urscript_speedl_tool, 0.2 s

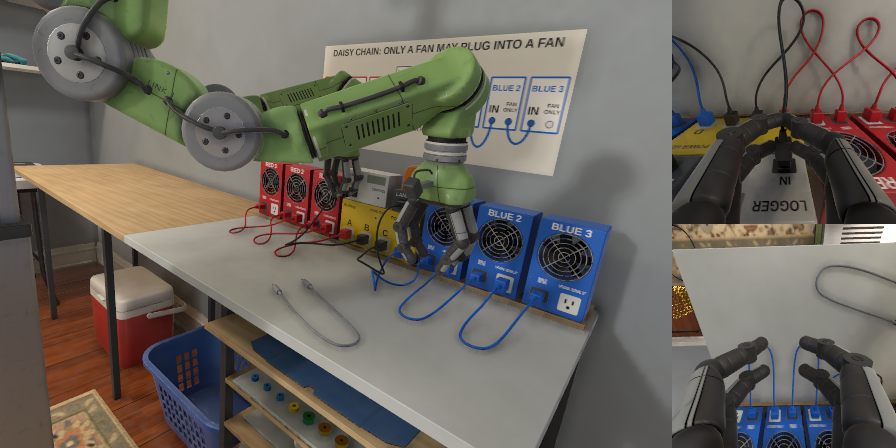R 167 190 566, 6 100 7, -75 0 66, 34, tips 19 -25 146, 18 25 146, -18 25 146, -18 -25 146. L 28 178 1011, 6 100 6, -72 0 69, 0, tips 18 3 147, 18 -7 145, -18 -16 146, -18 15 146. Base. Camera 344, 2 26 97, 100 -9 0

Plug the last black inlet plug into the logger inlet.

speedl(in_tool([0.000, 0.000, 0.000, 0.00, 0.00, 0.00]), a=5) # right
rq_move(185) # right
set_thumb([0.000, 0.000, 0.000]) # right
set_index([0.000, 0.000, 0.000]) # right
set_middle([0.000, 0.000, 0.000]) # right
set_ring([0.000, 0.000, 0.000]) # right
speedl(in_tool([-0.018, -0.001, 0.000, 0.00, 0.00, 0.00]), a=5) # left
rq_move(255) # left
set_thumb([0.000, 0.000, 0.000]) # left
set_index([0.000, 0.000, 0.000]) # left
set_middle([0.000, 0.000, 0.000]) # left
set_ring([0.000, 0.000, 0.000]) # left
set_base([0.000, 0.000, 0.00])
